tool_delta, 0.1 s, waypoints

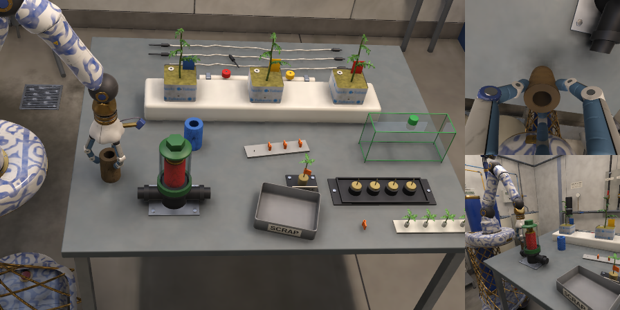R -234 1247 1170, 0 100 0, -27 0 -96, 48, tips 0 -32 146, 28 16 147, -28 16 147. Base. Camera 1326, 6 72 69, 100 -9 0

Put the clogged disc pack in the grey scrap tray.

R500500499500500500481t500527487i466480479m534480479 B501500500
